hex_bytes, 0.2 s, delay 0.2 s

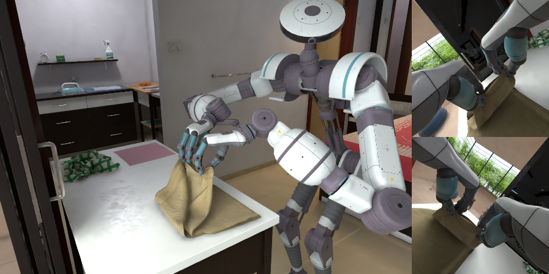R -73 394 980, -33 88 -34, -52 -47 -71, 0, tips 22 51 152, 30 69 154, 6 68 154. L -19 396 890, -44 88 -15, 87 46 19, 0, tips 22 -50 153, 30 -70 155, 6 -68 154. Base. Camera 1394, -1 30 95, 100 3 0

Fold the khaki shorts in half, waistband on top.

8487148437717DA7F4FF78008008008008008008008008008458F28488867D680EFFF800800800800800800800800800800800800
